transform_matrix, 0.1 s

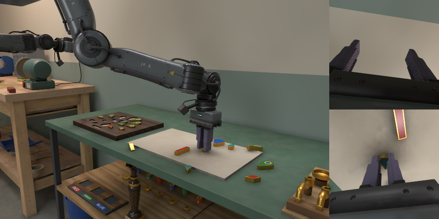R 365 -548 28, 0 0 -100, 13 99 0, 17. L 414 246 340, 98 -3 -17, 4 100 4, 94. Base. Camera -305 -985 323, 72 66 -21, 68 -74 1
right matrix: -0.991 0.132 -0.003 0.365 0.132 0.991 -0.001 -0.548 0.003 -0.002 -1.000 0.028; gripper: 0.017
left matrix: -0.170 0.036 0.985 0.414 0.047 0.998 -0.028 0.246 -0.984 0.042 -0.172 0.340; gripper: 0.094
base: 0.000 0.000 0.000

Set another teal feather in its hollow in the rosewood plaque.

right matrix: -0.991 0.133 -0.003 0.365 0.133 0.991 -0.001 -0.548 0.003 -0.001 -1.000 0.031; gripper: 0.000
